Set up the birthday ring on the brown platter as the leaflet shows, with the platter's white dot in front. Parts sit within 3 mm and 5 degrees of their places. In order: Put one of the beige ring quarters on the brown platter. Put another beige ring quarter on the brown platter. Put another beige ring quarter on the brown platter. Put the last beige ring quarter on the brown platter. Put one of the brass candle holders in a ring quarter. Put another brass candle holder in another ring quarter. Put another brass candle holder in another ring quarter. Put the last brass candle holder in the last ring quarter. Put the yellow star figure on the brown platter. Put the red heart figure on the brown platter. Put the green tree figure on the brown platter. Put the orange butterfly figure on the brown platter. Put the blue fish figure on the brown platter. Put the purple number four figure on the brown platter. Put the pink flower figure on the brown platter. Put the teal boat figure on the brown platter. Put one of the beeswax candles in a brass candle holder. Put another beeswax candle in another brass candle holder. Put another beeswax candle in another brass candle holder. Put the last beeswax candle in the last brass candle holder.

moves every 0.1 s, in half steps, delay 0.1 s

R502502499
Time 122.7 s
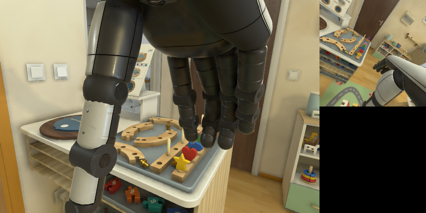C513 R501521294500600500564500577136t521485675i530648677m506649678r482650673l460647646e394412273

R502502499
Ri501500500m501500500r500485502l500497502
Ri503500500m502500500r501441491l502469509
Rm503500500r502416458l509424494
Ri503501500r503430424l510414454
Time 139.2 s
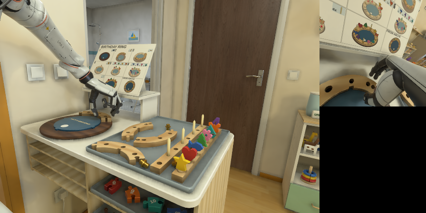C513 R434561474496599511589499546060t521524677i534605678m509605678r486558592l469556583e417460348

R536470420496476498500l501499501
R546482403496472498500l501499501
R545492398496470498500
R545500398496470498500
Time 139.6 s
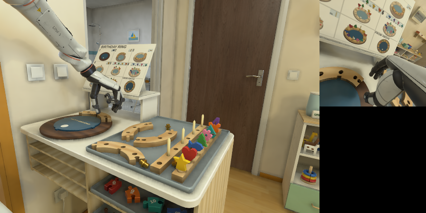C513 R440555459496600509581498559057t521527677i534605678m509605678r486557594l470555584e420452333

R545504398495470496500
R547504397495470496500
R547506397493470497500
R543506405496472498500
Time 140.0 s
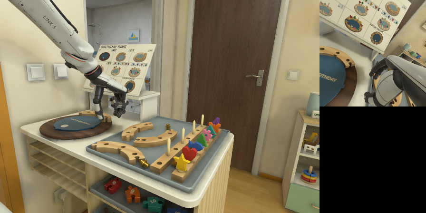C513 R450556437497600505564498577057t521527677i534605678m509605678r486557594l470555584e421447312

R539506418496476498500
R535504425495478496500
R532508432495480496500
R529514435496480498500
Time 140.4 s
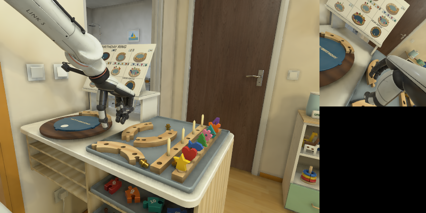C513 R458556418499600503548498588057t521527677i534605678m509605678r486557594l470555584e418447297

R528516440494482499500
R524524451496486498500
R520534466497490500500
R512528482
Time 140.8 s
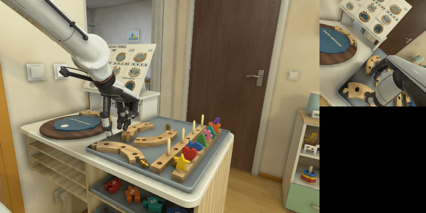C513 R463560406500600501536499593057t521527677i534605678m509605678r486557594l470555584e414447292

hold
R505504496
R505502496500498500500
hold
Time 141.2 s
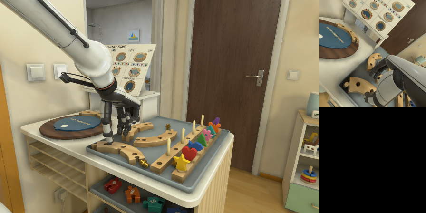C513 R464563404500600500534500594057t521527677i534605678m509605678r486557594l470555584e414447293

hold
R505504496
hold
R504510495
R505526489
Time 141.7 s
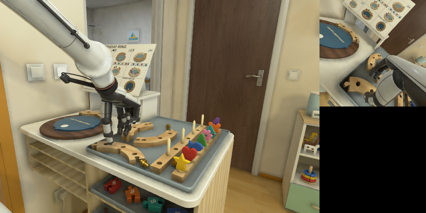C513 R464563404500600500533500594057t521527677i534605678m509605678r486557594l470555584e414447293

R505542486
R506546491
R505538494
R505522496
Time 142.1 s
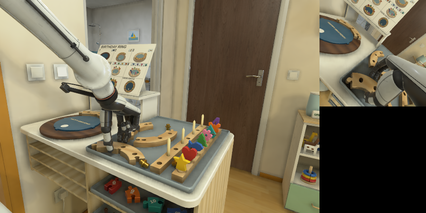C513 R465571402500600500533500594057t521527677i534605678m509605678r486557594l470555584e416447297

hold
hold
Rt500502500i500498500m500499500
Rt500507500i500492500m500493500
Rt500508500m500492500
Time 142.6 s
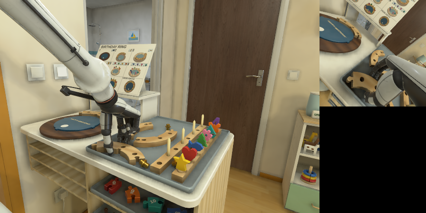C513 R465572402500600500533500594055t522528677i534604678m509605678r486557594l470555584e417447297

Rt501513498i499493499m500494499r500501498l500500499
Rt502526493i498489497m499490496r500500496l500501497
Rt504540487i497481495m499483493r500500496l501501496
Rt503539487i498480494m499482493r500500496l501501496
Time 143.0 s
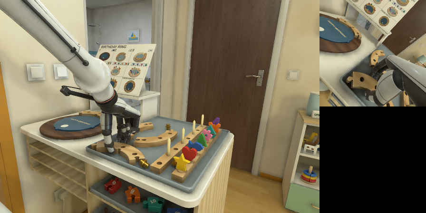C513 R464572402500600500533500594043t522535676i533600678m509600678r486557590l470556581e417447297

R505498496t503540487i498477494m499479493r500500496l501501496
R505490496500498500500r500500496
R500470500500496500500t504540486r500501496l500501497
R493450507500494500500m500480493r500501496l500501497
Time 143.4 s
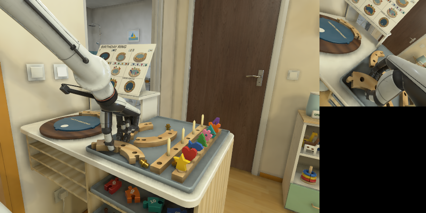C513 R464568403500600500532500595043t521535677i534599678m508599678r486557586l470557577e415447295

R477442529500484500500t503539487i497479494m500481493r500501496l500501497
R457448550500472500500
R446462561500468500500t503538487i497480494m499482493r499501497l500501497
R442478567500466500500t503537488i498480495r499502498
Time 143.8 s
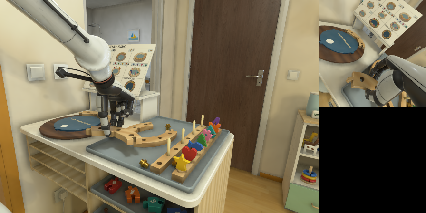C513 R457558411501600500518499598043t521535677i534599678m509599678r486558582l470558574e415447293

R449494556500470503500m499482494
R460498544501478504500r500502499
R458500545502476503500t503536489r500502499
R447500556503468500500i497481495
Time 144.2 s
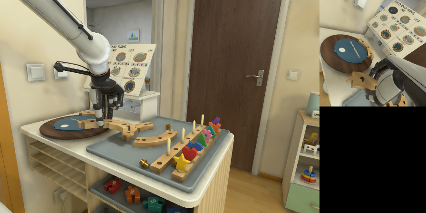C513 R445556424501600499494501600043t521535677i534599678m508599678r486560580l469559572e420447304

R436502561503464500500
R430500563501464502500
R427500563501464502500
R426500558504462502500
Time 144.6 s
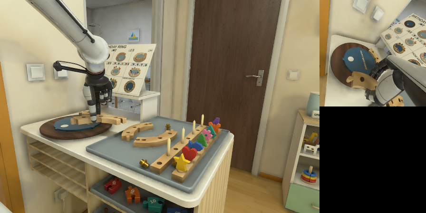C513 R432556437502600499471502596043t521535677i533599678m508599678r486561580l469559572e423448313

R423500558504462502500
R422500556502462503500
R420500553502462503500
R420500550502462503500
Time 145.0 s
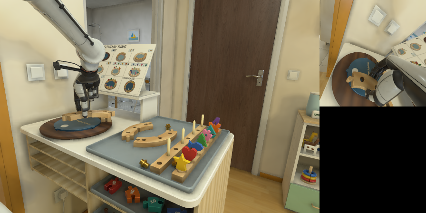C513 R415556450502600500444501583043t521535677i533599678m508599678r486561580l469559572e424451328

R419498549502462503500
R418500547503462500500t502535489m500483494
R420500543503464500500
R422500539502466503500
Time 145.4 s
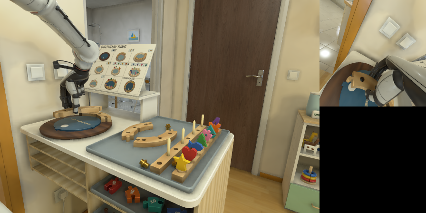C513 R397555461502600500423501563043t521535677i533599678m508599678r486561580l469559572e422457342

R435500532502472503500
R448502523501478502500
R446506524501476502500
R437514528501472502500
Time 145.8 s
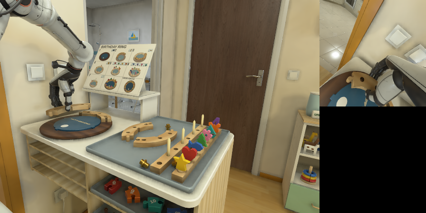C513 R383556468502600501411501546043t521535677i533599678m509599678r486561580l469559572e419464354

R448524523501478502500
R472532513501488502500
R492524503
hold
